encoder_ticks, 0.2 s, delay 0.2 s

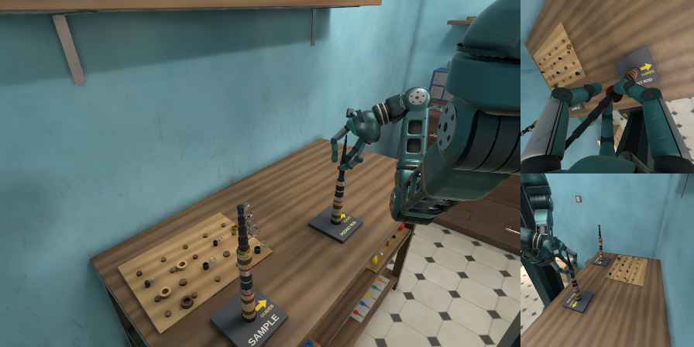R joints 68 33 111 80 -111 147, 374 -286 240, 37 27 -89, -83 -32 -45, 23, tips 0 -19 152, 17 10 153, -18 10 153. Torso joints 614. Base. Camera 110 446 625, 53 -69 -49, -80 -60 -3
2823,2427,3306,2953,784,3726,23,0,-19,152,17,10,153,-18,10,153,614,0,0,2048

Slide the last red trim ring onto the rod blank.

2822,2413,3300,2944,787,3706,8,0,-18,152,-14,-8,131,13,-8,130,614,0,0,2048
